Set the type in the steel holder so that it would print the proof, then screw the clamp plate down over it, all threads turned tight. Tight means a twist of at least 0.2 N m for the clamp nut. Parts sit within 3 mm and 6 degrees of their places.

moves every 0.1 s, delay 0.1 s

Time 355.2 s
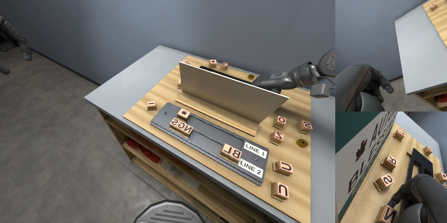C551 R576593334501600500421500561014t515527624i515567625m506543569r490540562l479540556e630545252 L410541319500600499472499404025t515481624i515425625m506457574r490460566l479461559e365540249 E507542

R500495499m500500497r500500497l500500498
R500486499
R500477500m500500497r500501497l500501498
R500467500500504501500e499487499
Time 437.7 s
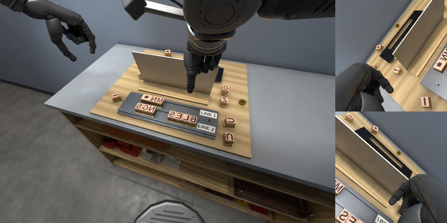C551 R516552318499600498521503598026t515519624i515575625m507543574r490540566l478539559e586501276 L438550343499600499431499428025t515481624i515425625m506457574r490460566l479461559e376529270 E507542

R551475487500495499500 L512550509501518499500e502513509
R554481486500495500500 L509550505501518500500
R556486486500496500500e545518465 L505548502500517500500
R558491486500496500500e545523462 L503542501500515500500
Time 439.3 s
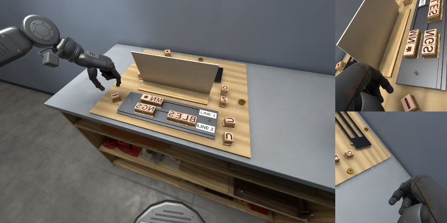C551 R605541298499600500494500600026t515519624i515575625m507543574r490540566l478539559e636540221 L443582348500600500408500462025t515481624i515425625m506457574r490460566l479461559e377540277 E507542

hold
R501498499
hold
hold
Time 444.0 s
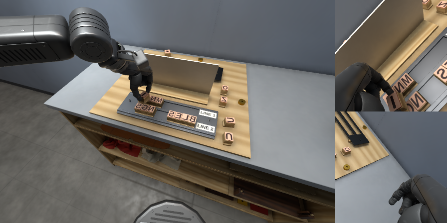C551 R609541297500600500494500600026t515519624i515575625m507543574r490540566l478539559e637542219 L479578330496599488452487413014t515472624i515432625m506455563r490458556l478459551e392523288 E507542

L526508486498485503500
L514512492499490502500
L505510496
hold
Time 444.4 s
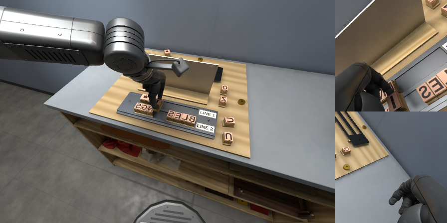C551 R608541297500600500494500600026t515519624i515575625m507543574r490540566l478539559e636542219 L489582325494599485470484406014t515472624i515432625m506455563r490458556l478459551e406516295 E507542

hold
hold
hold
L499505499
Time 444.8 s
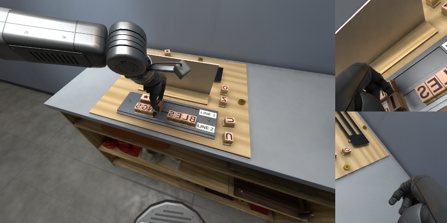C551 R608541297500600500494500600026t515519624i515575625m507543574r490540566l478539559e636542219 L489582325495599485470484406014t515472624i515432625m506455563r490458556l478459551e407516295 E507542

L498511498
L497514498
L497512500
L497510500
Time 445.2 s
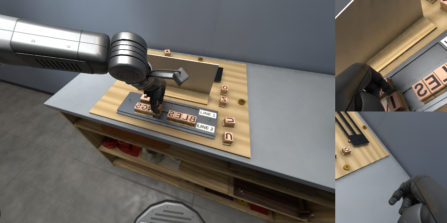C551 R608541297500600500494500600026t515519624i515575625m507543574r490540566l478539559e636542219 L489587325495599485470484406014t515472624i515432625m506455563r490458556l478459551e407518296 E507542

L497507500
L497503500t500490498
L497501501
L498500502
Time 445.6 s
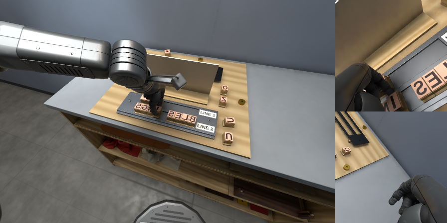C551 R608541297500600500494500600026t515519624i515575625m507543574r490540566l478539559e636542219 L488589325495599485470484406014t515472624i515432625m506455563r490458556l478459551e406520296 E507542

L499500503
Le503497500
hold
L498500500502500499500
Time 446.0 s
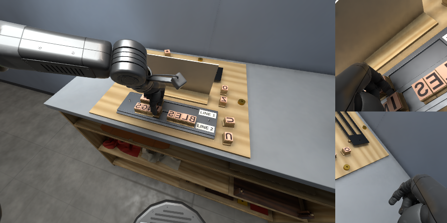C551 R608541297500600500494500600026t515519624i515575625m507543574r490540566l478539559e636542219 L488590326495599484470484406014t515473624i515433625m506455563r490458556l478459551e406520297 E507542

L498501499505500498500
L498502498506499498500
L498502498506500498500t499491498i501507498
L498501498506500498500t500497499i501502499
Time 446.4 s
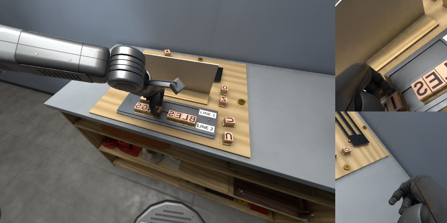C551 R608541297500600500494500600026t515519624i515575625m507543574r490540566l478539559e636542219 L488590326497599490470490405014t515474624i515433625m506455563r490457556l478459551e405520296 E507542

L498500497506500498500t500501500i500499500
L498500497t500501500i500499500
Lt500502500i500498500
L499499498t500502500i500498500
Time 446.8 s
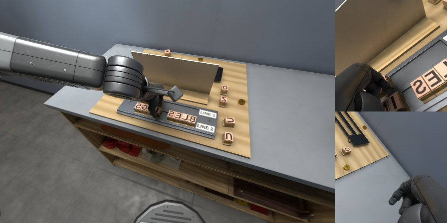C551 R608541297500600500494500600026t515519624i515575625m507543574r490540566l478539559e636542219 L488591325499600497470496405017t515475625i515432625m506455563r490458556l478459551e404520295 E507542

Lt500505500i500496500m500501502r500501501l500501501
Lt500504500m500501505r500503503
Lm500502507r500502506l501502505
Lm500501507l501501504
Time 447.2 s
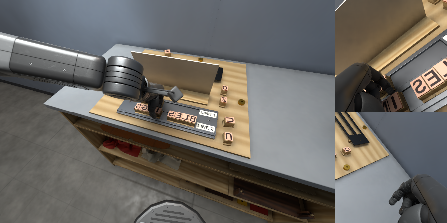C551 R608541297500600500494500600026t515519624i515575625m507543574r490540566l478539559e636542219 L488591325499600497470496405023t515480624i515428625m506456568r490460559l478460553e404520295 E507542

L499495500i500498501m500500506r500500503
L499487500r500500502l500500502
L499475499t500501500i500498500r500500502e497487492
L499463499m500500501r500500502l500500502e496481488
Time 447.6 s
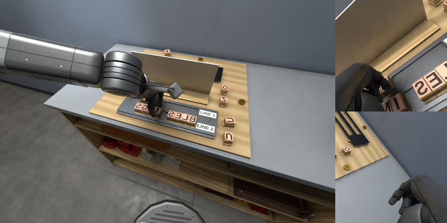C551 R608541297500600500494500600026t515519624i515575625m507543574r490540566l478539559e636542219 L488586325499600497470496405024t515480624i515426626m506457573r490460563l478461557e404518294 E507542

L499454499501500499500r500500502e495481486
L499449499r500500502l501500502e496481485
L498447499501500500500e497481485
L498446499501500500500e499481486
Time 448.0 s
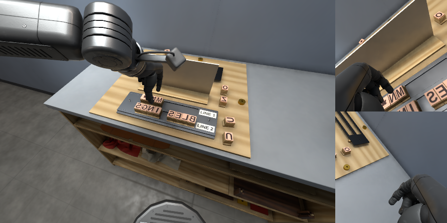C551 R608540297500600500494500600026t515519624i515575625m507543574r490540566l478539559e636542219 L488566325499600498470498405025t515481624i515425625m506457574r490460566l479461559e402509288 E507542

L499447499l500500501e501483488
L499449499501500499500e502485489
L499458499e503487491
L499468500501500500500
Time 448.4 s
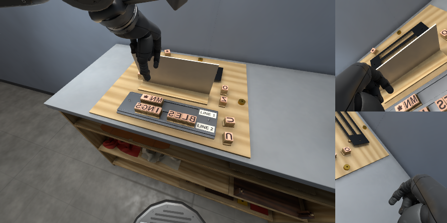C551 R608541297500600500494500600026t515519624i515575625m507543574r490540566l478539559e636542219 L488548325500600499470499405025t515481624i515425625m506457574r490460566l479461560e402505284 E507542

L499481500
L499492500
hold
hold
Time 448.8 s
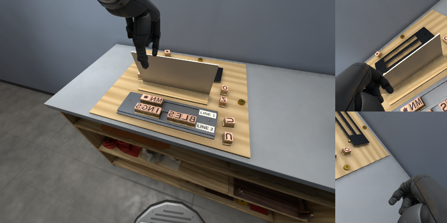C551 R608541297500600500494500600026t515519624i515575625m507543574r490540566l478539559e636542219 L488541325500600499470499405025t515481624i515425625m506457574r490460566l479461560e403502282 E507542

hold
L499499499
B501501499
B504507491
B510518476
B517530459
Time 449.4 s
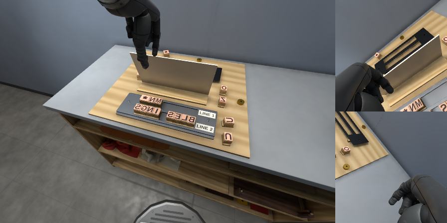C551 R608541297500600501494499600026t515519624i515575625m507543574r490540566l478539559e635542220 L487541325499600500470500405025t515481624i515425625m506457574r490460566l479461560e401502283 E507542

B523540445
B527546438
B529549434
B527546437
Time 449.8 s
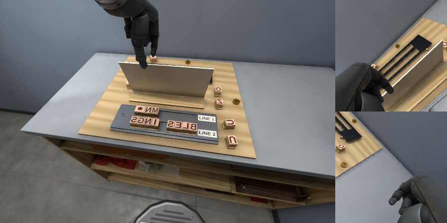C551 R608540297500600501494499600026t515519624i515575625m507543574r490540566l478539559e639542222 L487541325500600500470500405025t515481624i515425625m506457574r490460566l479461560e404502278 E507542

L503499500 B524541444
B519532456
B512521471
B505508488
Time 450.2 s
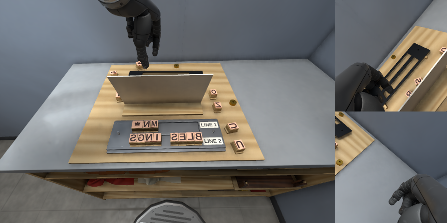C551 R609541297500600500494500600026t515519624i515575625m507543574r490540566l478539559e638542218 L488541325500600499470499405025t515481624i515425625m506457574r490460566l479461560e405502281 E507542

hold
hold
hold
hold
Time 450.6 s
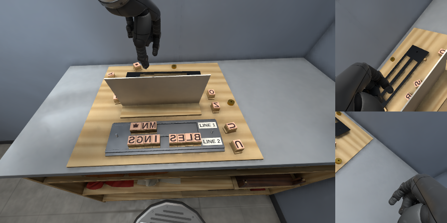C551 R608541297500600501494499600026t515519624i515575625m507543574r490540566l478539559e636542219 L488541325499600500470500405025t515481624i515425625m506457574r490460566l479461560e403502283 E507542

hold
hold
hold
hold
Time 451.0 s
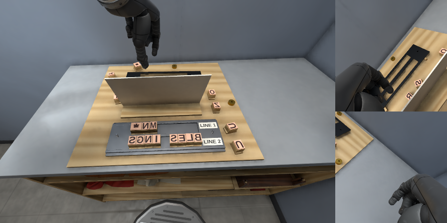C551 R608541297500600500494500600026t515519624i515575625m507543574r490540566l478539559e637542219 L488541325500600499470499405025t515481624i515425625m506457574r490460566l479461560e403502282 E507542

hold
hold
L503499507500495501500
L509499516501488502500
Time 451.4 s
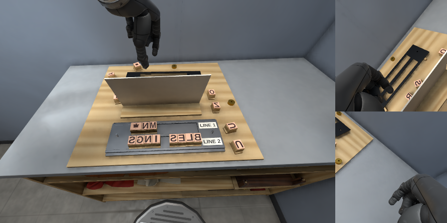C551 R608541297500600500494500600026t515519624i515575625m507543574r490540566l478539559e636542219 L488541325500600500470499405025t515481624i515425625m506457574r490460566l479461560e403502282 E507542

L517500527501480504500
L522502535501474505500
L525510539501469506500e568488515
L523520538500467506500e572496516
